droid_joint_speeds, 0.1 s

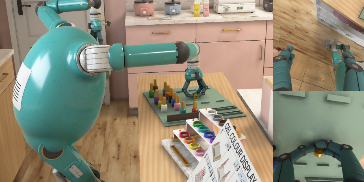R joints 107 37 -86 67 91 -83 57, 594 -97 13, 0 -11 -99, 100 -6 1, 9, tips 0 -17 130, 12 1 129, -12 18 131. L joints 121 125 -75 143 -61 95 -44, 265 350 218, 0 0 -100, 0 -100 0, 126, tips 0 75 145, 12 -74 147, -12 -74 147. Torso joints 415. Base. Camera -430 -1718 750, 38 86 -34, 91 -42 -4

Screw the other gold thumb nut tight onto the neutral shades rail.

[0.02, 0.01, 0.02, 0.01, 0.01, -0.03, 0.00, 1.00, 0.000, 0.000, 0.000, 0.000, 0.000, 0.000, 0.000, 0.000, 0.000, 0.00, 0.00, 0.00, 0.00, 0.00, 0.00, 0.00, 0.00, 0.000, 0.000, 0.000, 0.000, 0.000, 0.000, 0.000, 0.000, 0.000, 0.000, 0.000, 0.000, 0.00]
